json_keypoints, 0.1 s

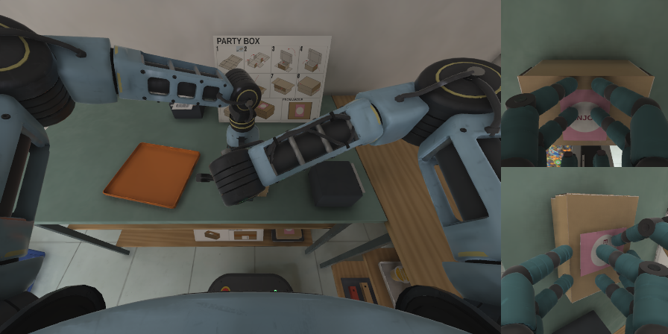R 378 21 97, 51 1 -86, 86 -1 51, 23, tips 18 -19 131, 19 20 131, -19 20 131, -19 -21 131. L 461 19 83, 0 0 -100, -4 -100 0, 13, tips 18 15 131, 19 -15 131, -19 -15 131, -19 15 131. Base. Head 0 54. Camera 123 0 512, 58 0 -81, 0 -100 0
{"right": {"points": [316.9, 20.3, 200.5, 360.0, 21.4, 86.5, 396.8, 20.9, 108.4], "thumb": [18.2, -19.5, 130.7], "index": [18.6, 19.6, 130.8], "middle": [-18.6, 19.7, 131.1], "ring": [-18.6, -20.5, 130.8]}, "left": {"points": [461.0, 19.6, 203.3, 460.3, 2.8, 83.3, 461.7, 36.1, 83.3], "thumb": [18.3, 14.6, 131.2], "index": [18.6, -14.9, 131.1], "middle": [-18.6, -14.8, 131.1], "ring": [-18.6, 14.8, 131.1]}, "base": [0.0, 0.0, 0.000], "head": [0.001, 0.949]}

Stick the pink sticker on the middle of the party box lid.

{"right": {"points": [317.0, 19.4, 201.1, 357.9, 20.5, 85.8, 398.8, 19.9, 110.2], "thumb": [18.2, -23.5, 130.7], "index": [18.6, 23.6, 130.8], "middle": [-18.6, 22.7, 131.1], "ring": [-18.6, -23.5, 130.8]}, "left": {"points": [461.9, 20.5, 194.8, 461.2, 2.7, 74.8, 462.6, 38.3, 74.8], "thumb": [18.0, 15.2, 131.1], "index": [18.6, -16.7, 131.9], "middle": [-18.6, -17.7, 132.8], "ring": [-18.6, 18.4, 132.0]}, "base": [-0.1, -0.1, 0.000], "head": [0.002, 0.948]}
